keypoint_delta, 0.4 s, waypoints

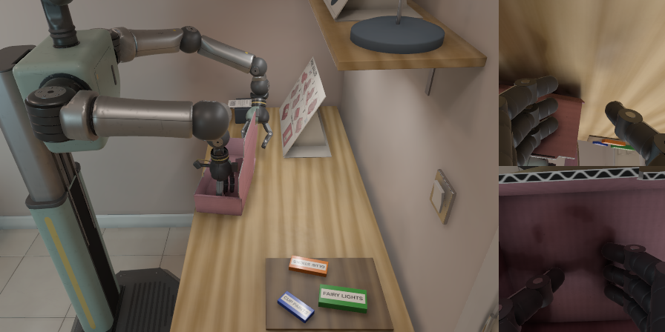R -124 883 1113, 1 100 0, 14 0 99, 37, tips 0 -26 143, 23 27 145, 0 28 145, -23 29 146. L -7 839 1366, -11 78 -61, 99 8 -7, 46, tips 0 32 145, 23 -31 147, 0 -31 147, -23 -31 147. Base. Camera 903, -2 57 82, 100 4 0

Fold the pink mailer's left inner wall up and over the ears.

R500511498498498487501501501t500495501i500503502m500502501r500501501 L475495498485529541515471461t500500500i500500500m500500500r500502500 B500500500
